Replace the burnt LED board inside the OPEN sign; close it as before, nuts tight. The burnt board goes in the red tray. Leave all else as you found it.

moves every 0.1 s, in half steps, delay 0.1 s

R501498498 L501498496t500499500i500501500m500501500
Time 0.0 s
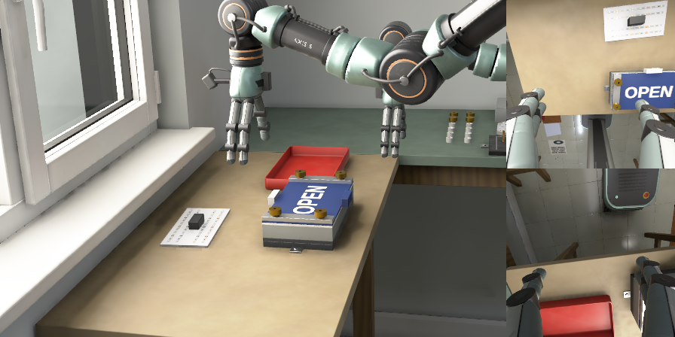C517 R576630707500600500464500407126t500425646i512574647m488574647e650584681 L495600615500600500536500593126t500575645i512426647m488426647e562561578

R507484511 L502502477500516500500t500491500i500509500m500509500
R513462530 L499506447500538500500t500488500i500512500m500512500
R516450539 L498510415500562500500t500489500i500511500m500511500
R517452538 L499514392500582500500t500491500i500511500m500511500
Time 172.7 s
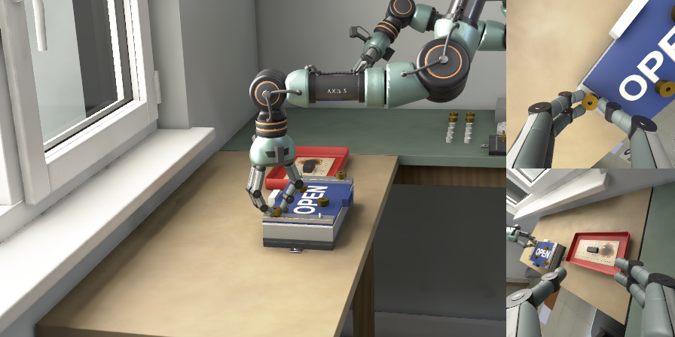C517 R560609773440566454489550586069t500456645i512543647m488542646e671587784 L504638636500600500597500522016t500518646i512484647m488486646e583574628

L502498501500476500500t500487495m500507498
Li500511496m500505498
hold
hold
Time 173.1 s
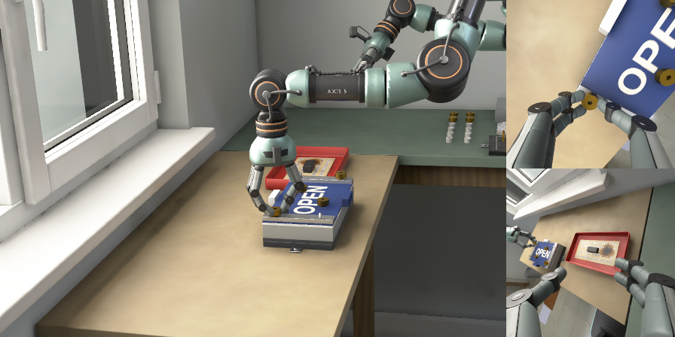C517 R560609773440566454489550586069t500456645i512543647m488543646e671587784 L505639636500600500598500521015t500518645i512484646m488487646e583574628

hold
Lt500491497i500508498m500504499
L501496503500496500500t500497499i500502499m500501499
Lt500501500i500499500m500499500
L501496503500496500500t500502500i500498500m500498500
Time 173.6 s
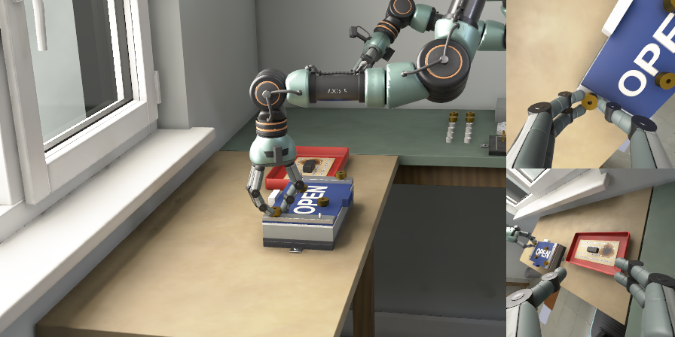C517 R560609773440566454489550586069t500456645i512543647m488542646e671587784 L505638636500600500597500523016t500518646i512484647m488486646e583574628

L501488503500498500500t500503500i500497500m500497500
L504478508500504500500t500504500i500495500m500494500
L514472528500516500500t500510500i500491500m500488501
L523476555500528500500t500507500m500490501
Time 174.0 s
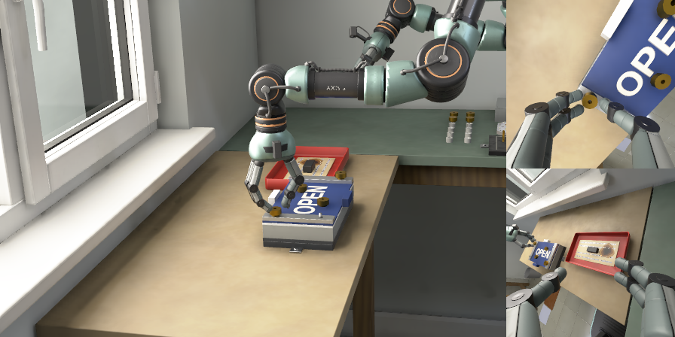C517 R560609773440566454489550586069t500456645i512543647m488542646e671587784 L505636637500600500598500521024t500522646i512480647m488482646e583574627

L535486582500532500500
L543494602500532500500
L546498611500534500500
L544498606500534500500
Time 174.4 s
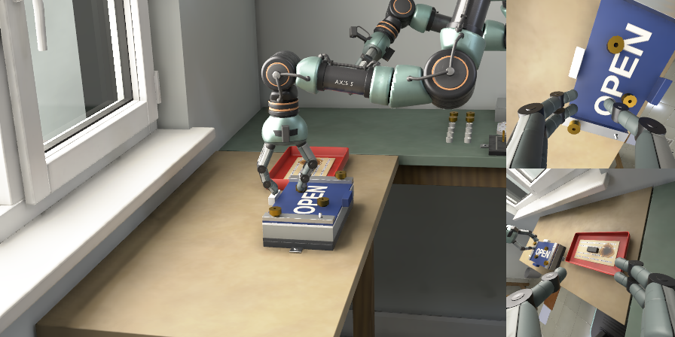C517 R560609773440566454489550586069t500456645i512543647m488542646e671587784 L512633656500600500600500497037t500528646i512473647m488474647e588579634

L537502589500532500500
L528504567500530500500
L517504538500518500500
hold
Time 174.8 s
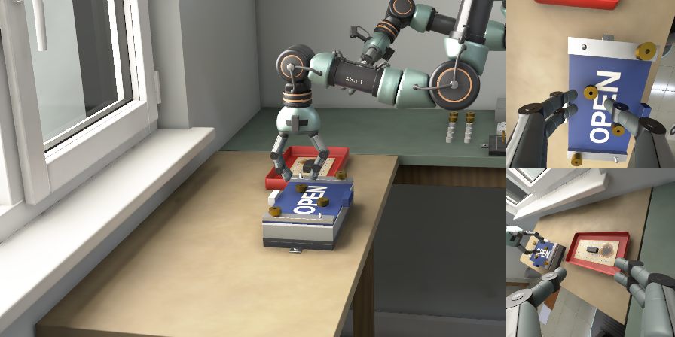C517 R560609774440566454489550586069t500456645i512543647m488542646e671587784 L520634674500600499596500473038t500528646i512473647m488474647e595587651

hold
hold
hold
hold
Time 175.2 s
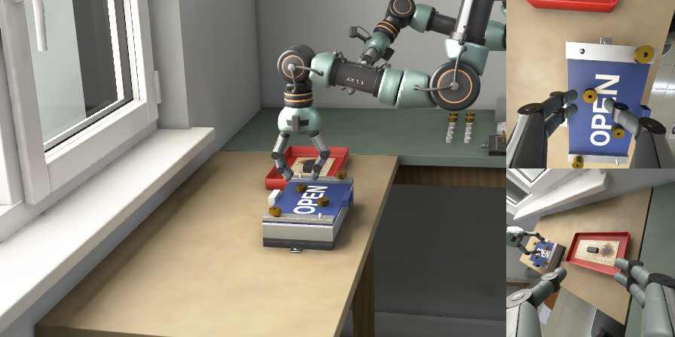C517 R560609773440566454489550586069t500456645i512543647m488542646e671587784 L520634674500600500596500473038t500528646i512473647m488474647e595587651

L503512499t500495500i500505500m500505500
L503524499
L503528499t500495500i500505500m500505500
L503524499t500495500i500505500m500505500
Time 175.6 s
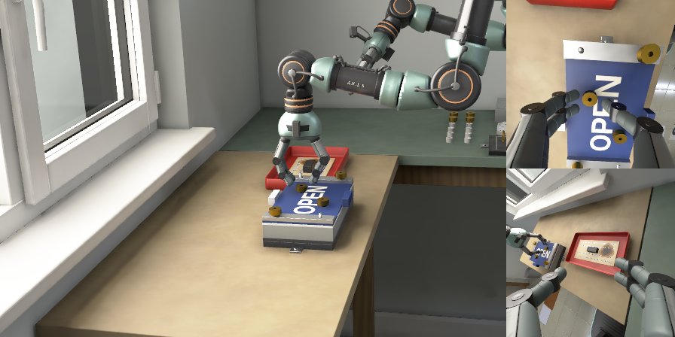C517 R560609774440566454489550586069t500456645i512543647m488542646e671587784 L520638673500600500596500473030t500524646i512477647m488477647e596587651

L502514501t500495500i500505500m500505500
L502504501t500495500i500505500m500505500
L502500501t500495500i500505500m500505500
L502498501500498500500t500495500i500505500m500505500
